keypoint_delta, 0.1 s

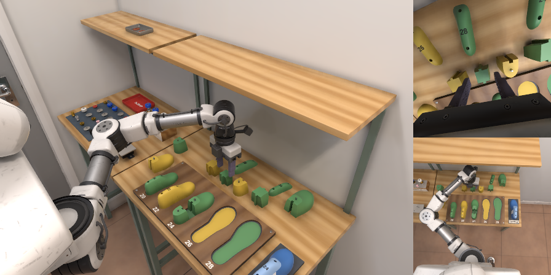R 26 698 766, 0 100 0, 58 0 -82, 53. Base. Camera 765, -3 59 81, 100 6 0

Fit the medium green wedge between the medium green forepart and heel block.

R501511500503500496495500507
